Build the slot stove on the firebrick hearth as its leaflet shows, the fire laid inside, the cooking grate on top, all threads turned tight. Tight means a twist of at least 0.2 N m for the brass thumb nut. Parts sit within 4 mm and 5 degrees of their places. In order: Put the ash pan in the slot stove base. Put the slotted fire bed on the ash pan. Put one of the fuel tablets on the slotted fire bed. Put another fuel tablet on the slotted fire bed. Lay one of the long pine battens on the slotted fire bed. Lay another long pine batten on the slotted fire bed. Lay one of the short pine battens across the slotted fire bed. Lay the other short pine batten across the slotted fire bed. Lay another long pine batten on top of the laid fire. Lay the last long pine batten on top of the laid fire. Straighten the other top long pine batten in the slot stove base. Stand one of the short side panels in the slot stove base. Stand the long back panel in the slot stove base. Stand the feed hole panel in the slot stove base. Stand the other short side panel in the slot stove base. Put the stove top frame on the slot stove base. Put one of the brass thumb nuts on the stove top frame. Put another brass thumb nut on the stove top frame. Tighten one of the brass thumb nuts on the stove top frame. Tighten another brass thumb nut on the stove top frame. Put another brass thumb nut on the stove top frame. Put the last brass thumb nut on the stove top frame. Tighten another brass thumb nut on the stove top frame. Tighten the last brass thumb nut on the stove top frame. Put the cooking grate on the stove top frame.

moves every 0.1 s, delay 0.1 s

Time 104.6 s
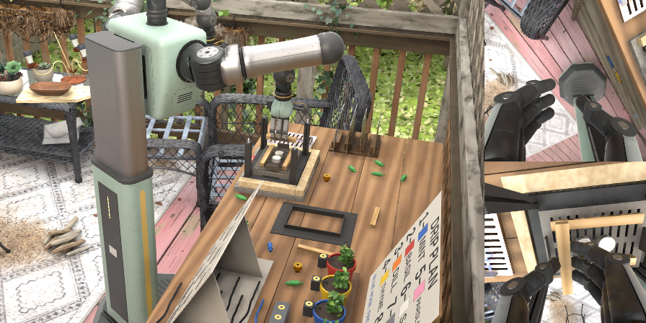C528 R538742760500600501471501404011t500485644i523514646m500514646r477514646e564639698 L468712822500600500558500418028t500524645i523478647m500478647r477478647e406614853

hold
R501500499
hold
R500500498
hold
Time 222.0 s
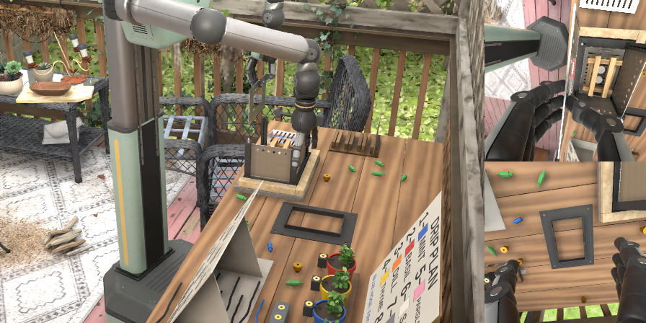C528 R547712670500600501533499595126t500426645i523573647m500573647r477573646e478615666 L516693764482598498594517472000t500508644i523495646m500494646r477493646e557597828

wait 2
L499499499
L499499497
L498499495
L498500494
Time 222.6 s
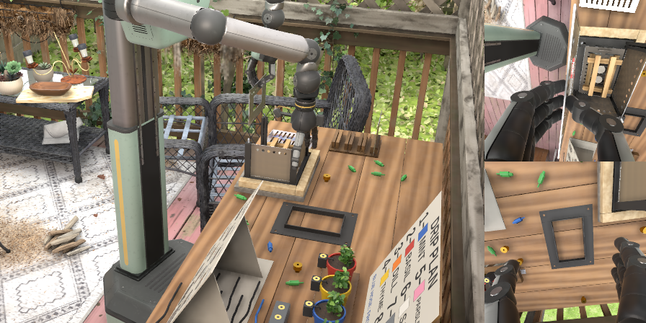C528 R547712670500600501533499595126t500426645i523573647m500573647r477573646e478615666 L516693763482598498594516472000t500508644i523495646m500494646r477493646e557597827

L498500494
L498500494
L499499495500499500500
L499499495
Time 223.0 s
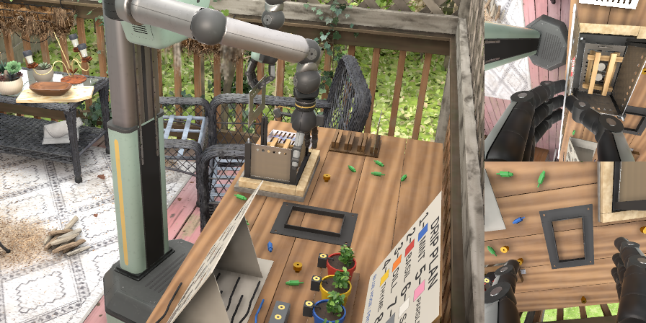C528 R547712669500600501533499595126t500426645i523573647m500573647r477573646e478615666 L516693761482598498594517472000t500508644i523495646m500494646r477493646e558598824

L498500495
L498500494
L499500494
L499500494
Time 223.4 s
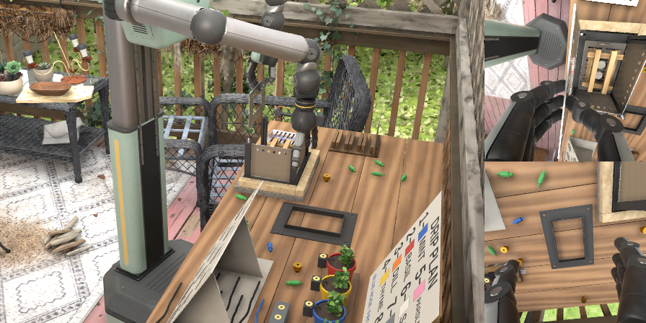C528 R547712670500600501533499595126t500426645i523573647m500573647r477573646e478615666 L516694759482598498595517472000t500508644i523495646m500494646r477493646e558598822

L499500495
L499499495501500500500
L499499495
L498500495
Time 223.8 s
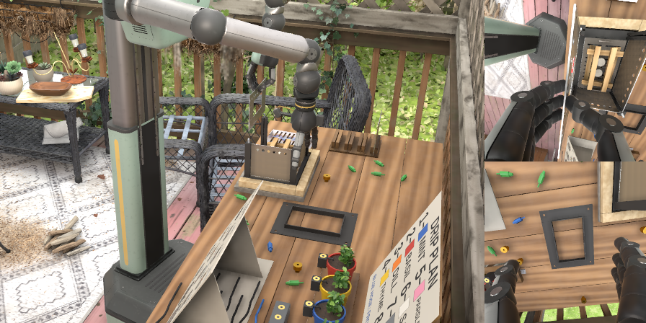C528 R547712670500600501533499595126t500426645i523573647m500573647r477573646e478615666 L516694756482598499595517472000t500508644i523495646m500494646r477493646e558598819

L498501495
L499502497
L499503500500499500500
L499504501
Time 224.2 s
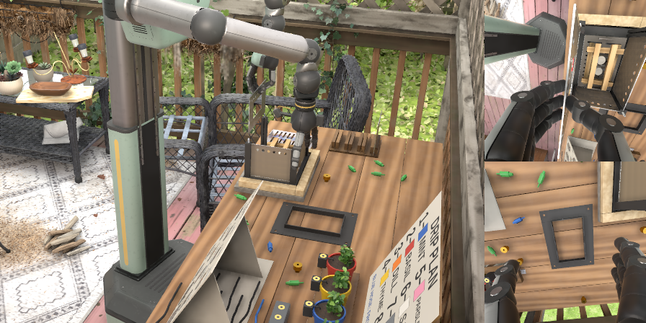C528 R547712669500600501533499595126t500426645i523573647m500573647r477573646e478615666 L516695754482598499595517473000t500508644i523495646m500494646r477493646e558599817

L499504502t500473483i500517491m500513494r500517491
L500503504
L500502503500500499500
L499502500502500499500
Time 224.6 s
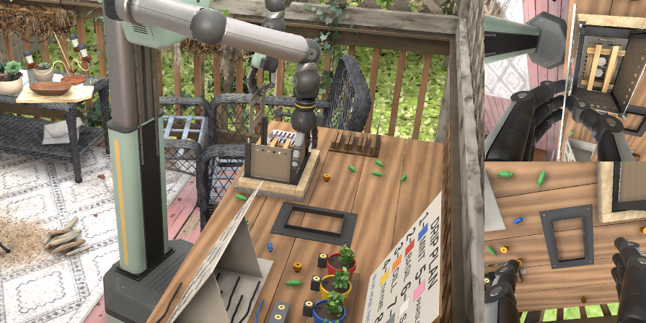C528 R547712669500600501533499595126t500426645i523573647m500573647r477573646e478615666 L517697755482598499595517473000t500508644i523495646m500494646r477494646e558600818

L497503497503500499500
L497504496504500499500
L497504496504500499500
L498503497503500499500
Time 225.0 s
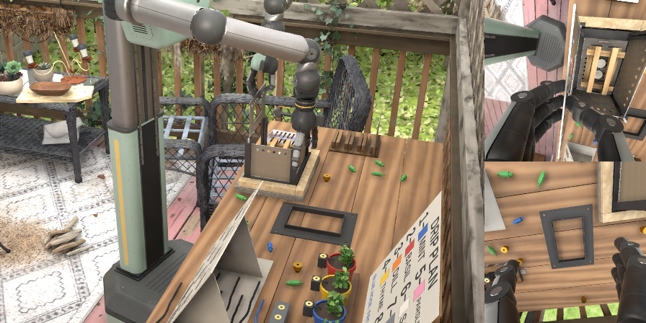C528 R547712669500600501533499595126t500426645i523573647m500573647r477573646e478615666 L516699754483599504595517474000t500508644i523495646m500494646r477494646e558601811

L498504499
L499504500
L499504500
L498504500
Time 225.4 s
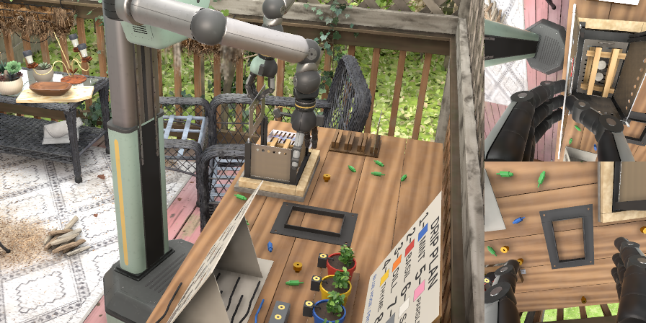C528 R547712669500600501533499595126t500426645i523573647m500573647r477573646e478615666 L516701753484599506595517474000t500508644i523495646m500494646r477494646e557602809

L498505500
L499505500
L499504500
hold
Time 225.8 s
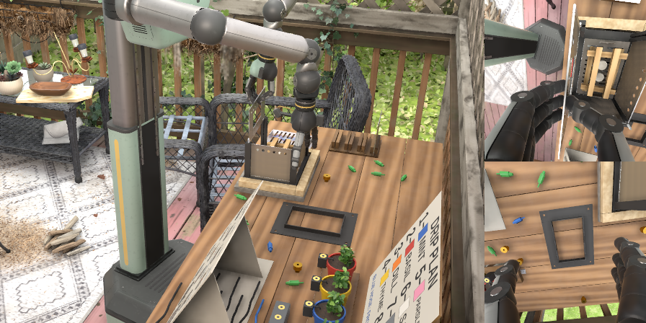C528 R547712669500600501533499595126t500426645i523573647m500573647r477573646e478615666 L516704753484599505595517474000t500508644i523495646m500494646r477494646e558603809

hold
hold
hold
L499509501e499503496
L499521501
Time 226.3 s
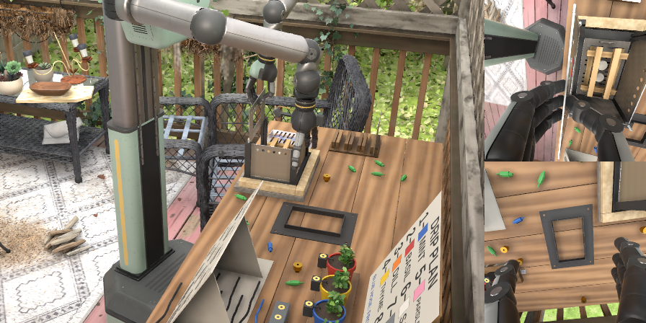C528 R547712670500600501533499595126t500426645i523573647m500573647r477573646e478615666 L516705753484599505595517474000t500508644i523495646m500494646r477494646e558604808

L499530500501500500500
L500534500
L499538500
L499537500
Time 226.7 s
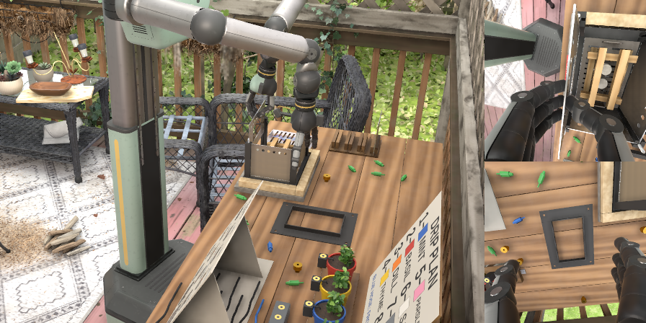C528 R547712669500600501533499595126t500426645i523573647m500573647r477573646e478615666 L516719753484598507595517475000t500508644i523495646m500494646r477494646e557611805

L498530499
L498524499
L499516499
L499511499t500479489i500514494m500510496r500513494
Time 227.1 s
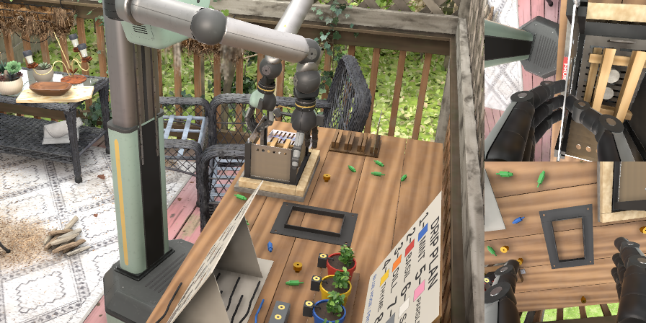C528 R547712670500600501533499595126t500426645i523573647m500573647r477573646e478615666 L516733753484598506595517474000t500508644i523495646m500494646r477494646e556622803

L499506499t500493497i500505498m500503499r500504498
Lt500501500i500499500m500499500r500499500e499499496
L498499499
Lm500499500
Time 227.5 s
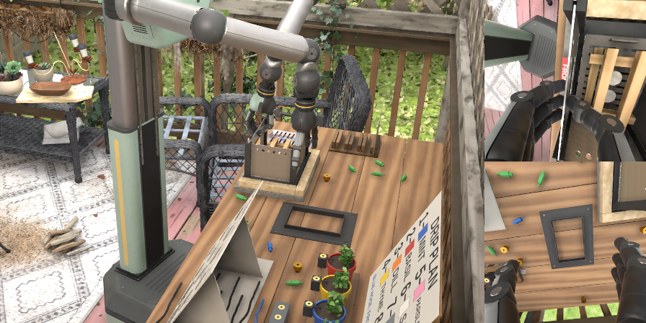C528 R547712670500600501533499595126t500426645i523573647m500573647r477573646e478615666 L516734753484598506595517474000t500510645i523493647m500493646r477492646e556622803

Lt500500499i500499500r500499500
Lt500502500i500497500m500497500r500497500
L499499500t500505500i500493500m500495500r500494500
Lt500507500m500495500r500495500
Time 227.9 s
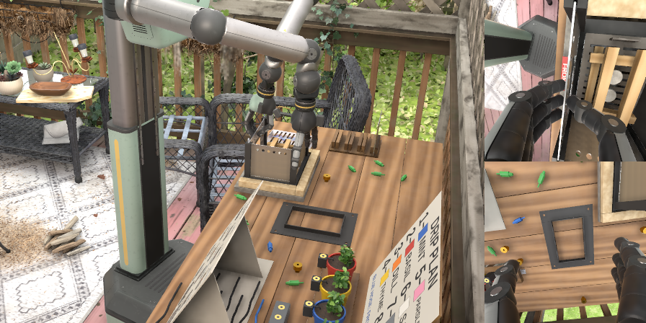C528 R547712669500600501533499595126t500426645i523573647m500573647r477573646e478615666 L516734753484599506595517474004t500512644i523490647m500490646r477490646e556622802

Lt500504500
hold
Lm500499500
hold
L500496501
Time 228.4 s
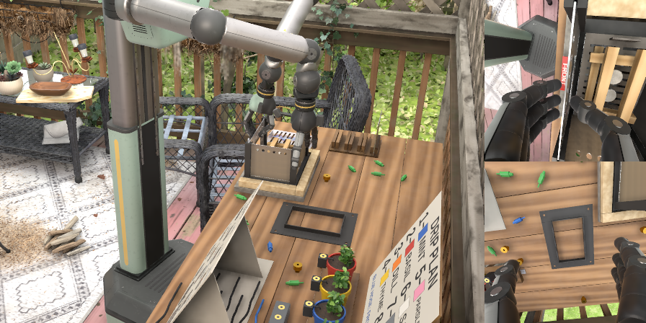C528 R547712669500600501533499595126t500426645i523573647m500573647r477573646e478615666 L516734753484599506595517474012t500516644i523486647m500487646r477486646e556622802

L501483500500498499500
L505471499500493499500
L516469497502483498500
L525475497504473496500t500502500i500498499m500498500r500498500
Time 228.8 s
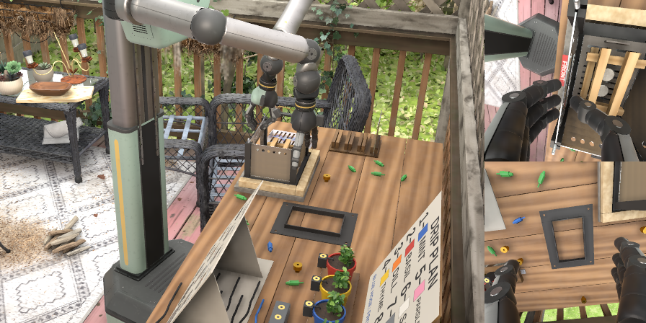C528 R547712669500600501533499595126t500426645i523573647m500573647r477573646e478615666 L518726752485599505597516482012t500516645i523486647m500486646r477486646e557618804

L530479495504468495500e502487507
L530482495504467496500i500499500m500498500e501488506
L530483494503467496500
L531482494503467496500
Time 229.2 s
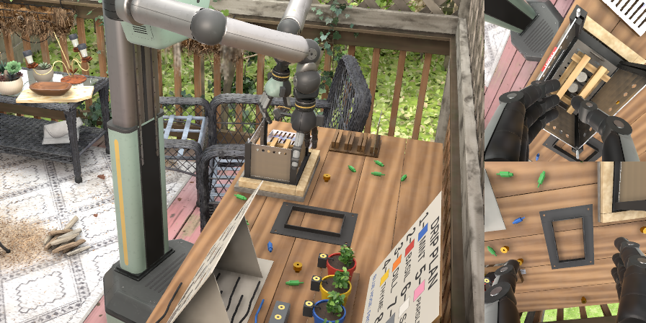C528 R547712669500600501533499595126t500426645i523573647m500573647r477573646e478614666 L533716749489599504593508536015t500517645i523484646m500484646r477484646e558612809

L530484496503467496500
L530483495502467496500e499486500
L530483495502467496500e499483498
L529483494501468496500e499488499
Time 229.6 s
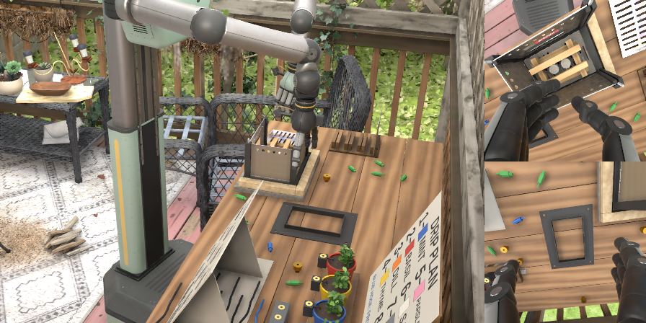C528 R547712670500600501533499595126t500426645i523573647m500573647r477573646e478615666 L547710747493600504565502576016t500518645i523484647m500484646r477484646e558606811

L530483494501467496500e499490498
L529483495501468497500e498487494
L529483495500468497500e498489494
L530483495500468496500e498490494
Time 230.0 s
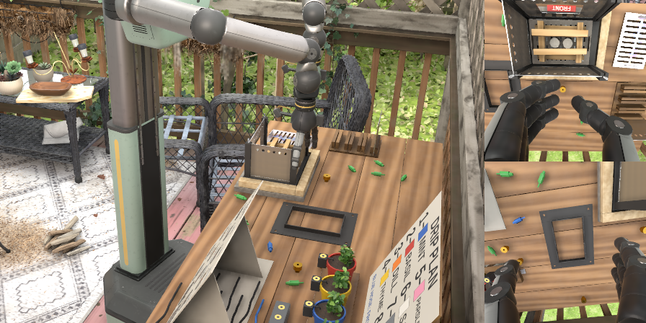C528 R547712669500600501533499595126t500426645i523573647m500573647r477573646e478615666 L561703744497600502521499598016t500518645i523484647m500484646r477484646e558601811

L526485496500471497500e498490494
L521487496500476498500e498491494
L515491497500483498500e498494494
L509493499500489498500e499499495
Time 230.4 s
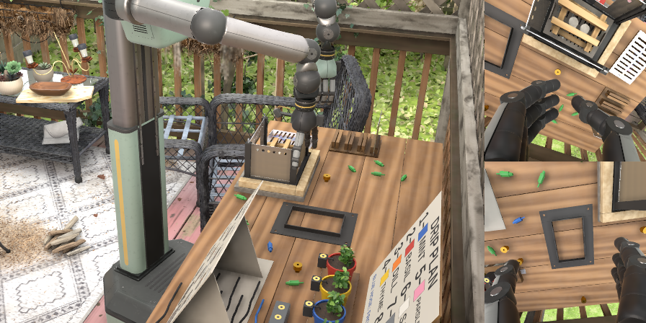C528 R547712670500600501533499595126t500426645i523573647m500573647r477573646e478615666 L570698743499600501487499599016t500518645i523484647m500484646r477484646e557598809

L504496500500494499500e500502498
Le500502497
hold
hold
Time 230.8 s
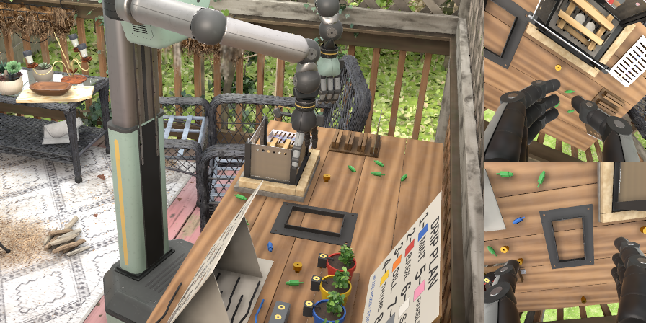C528 R547712669500600501533499595126t500426645i523573647m500573647r477573646e478615666 L572697743500600501479499598016t500518645i523484647m500484646r477484646e557597809

B501501502
B505505512
L499499500 B512513528
B519521545
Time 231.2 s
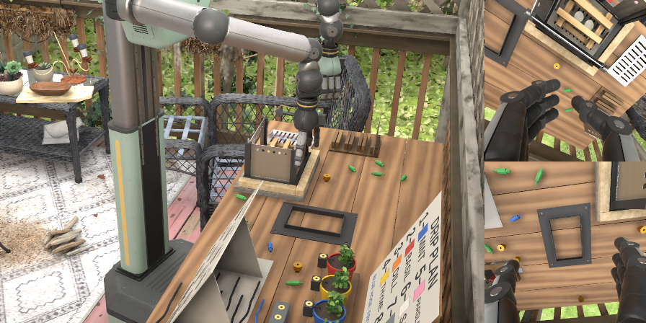C528 R553712674500600502529498596126t500426645i523573647m500573647r477573646e485615669 L575696748501600502475499597016t500518645i523484647m500484647r477484646e559597814

B523527556
B525528560
B524527557
B519522547
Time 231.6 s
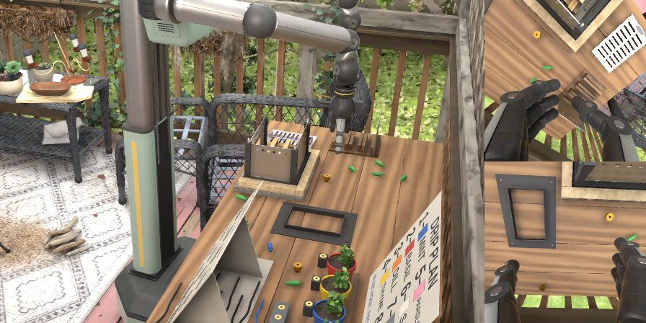C528 R587713705499600501512499599126t500426645i523573647m500573647r477573646e519615686 L596698781499600501459499591016t500518645i523484647m500484647r477484646e566597842

B512514531
hold
hold
hold
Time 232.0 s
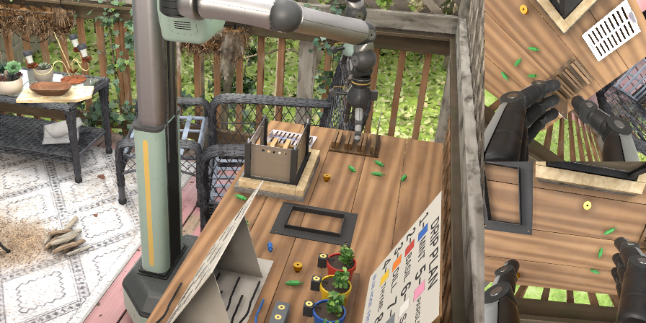C528 R594712714499600501507499600126t500426645i523573647m500573647r477573646e527614691 L598696791500600501454499589016t500518645i523484647m500484646r477484646e566597851

hold
hold
hold
hold
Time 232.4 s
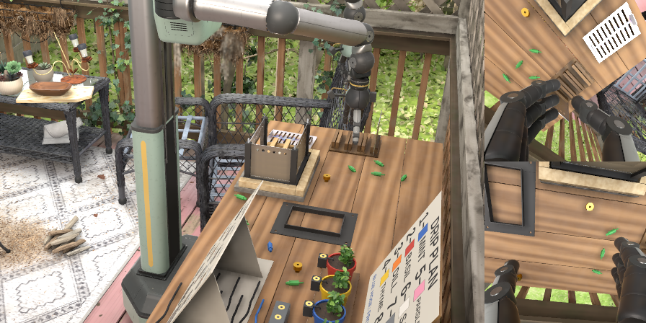C528 R594712714499600501507499600126t500426645i523573647m500573647r477573646e528615693 L599697791500600501454499589016t500518645i523484647m500484646r477484646e566597851

hold
hold
hold
hold
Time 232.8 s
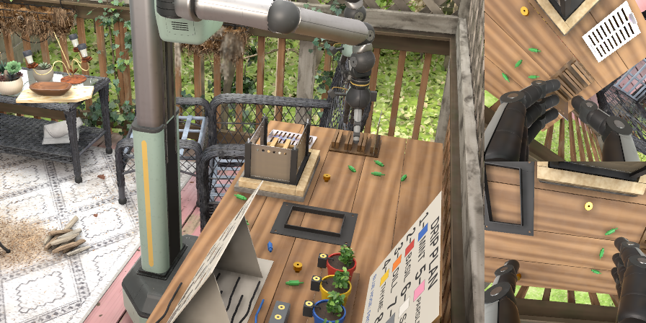C528 R594712714499600501507499600126t500426645i523573647m500573647r477573646e528615692 L598697791500600501454499589016t500518645i523484647m500484646r477484646e567597851

R499503501e502506505 L500504500e501505496
R499509501e502511505 L499510501e501511497
R499515501e502517505 L499515501e501517497
R498520500e502521505 L499519501e501521497
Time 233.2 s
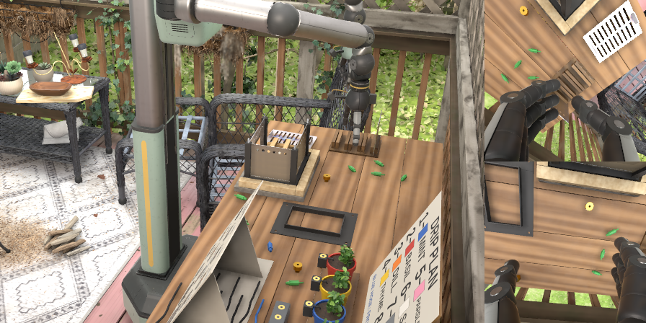C528 R594716714499600501507499600126t500426645i523573647m500573647r477573646e528619693 L599701791500600501454499589016t500518645i523484647m500484647r477484646e567601851

R498521499e502522505 L498520500e501521497
R498518499e502520504 L498518499e500519497
R498520500e502522504 L498520500e501522496
R498521500e502523504 L498521500e501523497
